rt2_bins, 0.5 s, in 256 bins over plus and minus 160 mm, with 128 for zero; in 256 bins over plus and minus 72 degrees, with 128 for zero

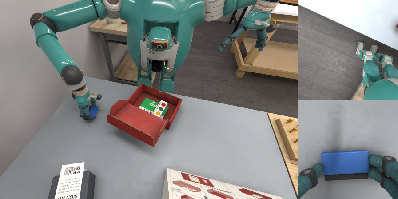R 421 -328 20, 1 1 -100, 100 6 1, 65, tips 0 -45 145, 12 37 146, -12 37 146. L 249 335 304, -1 0 -100, 18 -98 0, 126, tips 0 88 137, 12 -88 138, -12 -87 138. Base. Camera 800 -24 607, -63 -2 -78, -6 100 2

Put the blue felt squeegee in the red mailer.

0 128 128 168 128 128 128 154 128 128 128 128 128 128 128 128 128 128 128 128 128 128 128 0 128 128 128 128 128 128 128 128 128 128 128 128
